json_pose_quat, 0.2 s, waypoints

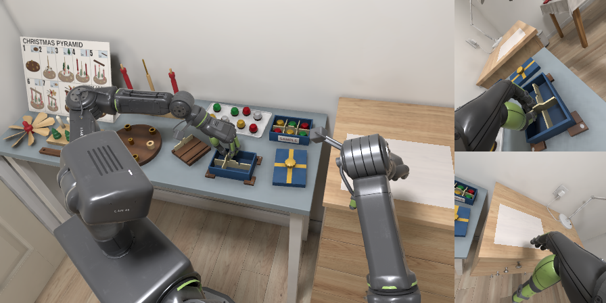R 474 -290 227, 0 0 -100, 100 0 0, 96, tips 15 -12 123, 21 106 124, 4 106 125, -13 107 122, -28 104 102. L 453 153 41, 8 -8 -99, -49 86 -11, 0, tips 14 -40 124, 24 -53 125, 6 -55 125, -10 -43 56, -22 -42 51. Base. Camera -12 -449 848, 42 55 -72, 71 -69 -11
{"right": {"position": [0.474, -0.290, 0.227], "rotation": [0.001, -0.707, -0.707, 0.000], "gripper": 0.096, "thumb": [0.015, -0.012, 0.123], "index": [0.021, 0.106, 0.124], "middle": [0.004, 0.106, 0.125], "ring": [-0.013, 0.107, 0.122], "little": [-0.028, 0.104, 0.102]}, "left": {"position": [0.453, 0.153, 0.041], "rotation": [0.026, -0.258, 0.965, -0.049], "gripper": 0.000, "thumb": [0.014, -0.040, 0.124], "index": [0.024, -0.053, 0.125], "middle": [0.006, -0.055, 0.125], "ring": [-0.010, -0.043, 0.056], "little": [-0.022, -0.042, 0.051]}, "base": [0.000, 0.000, 0.000]}

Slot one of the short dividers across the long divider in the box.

{"left": {"position": [0.453, 0.154, 0.040], "rotation": [0.026, -0.260, 0.964, -0.049], "gripper": 0.004, "thumb": [0.014, -0.036, 0.124], "index": [0.024, -0.057, 0.125], "middle": [0.006, -0.059, 0.125], "ring": [-0.010, -0.042, 0.056]}}
